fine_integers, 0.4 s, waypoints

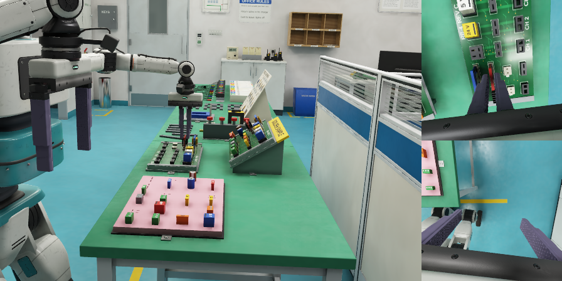R 360 -301 1061, 0 0 -100, 0 -100 0, 128. L 337 661 878, 0 0 -100, -99 -15 0, 13. Base. Camera 753 -1013 1280, -18 96 -24, 98 19 3
36000,-30069,106090,-31414,2,1,12800,33699,66148,87781,23837,-20452,55,1262,0,0,0

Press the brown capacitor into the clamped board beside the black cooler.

35914,-30124,106103,-31412,-3,2,12800,33914,65633,89544,23814,-20485,-64,1262,2,-1,-1
